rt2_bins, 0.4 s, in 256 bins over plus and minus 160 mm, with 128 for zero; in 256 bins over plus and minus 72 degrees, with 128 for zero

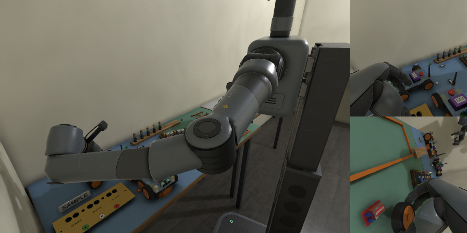R 390 -386 45, 50 -4 -86, 8 100 0, 53, tips 17 12 124, 27 82 125, 6 81 125, -14 42 57. L 501 469 231, -15 -44 -89, -95 31 0, 68, tips 17 -4 124, 27 -89 124, 6 -88 124, -13 -40 66. Base. Camera 5 802 632, 46 -78 -42, -87 -50 -4

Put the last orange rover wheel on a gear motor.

0 131 148 179 127 136 119 158 130 142 122 127 120 126 128 121 125 128 129 127 128 128 128 128 128 128 75 128 128 128 128 128 128 128 128 128 128 128 128 128 128 128
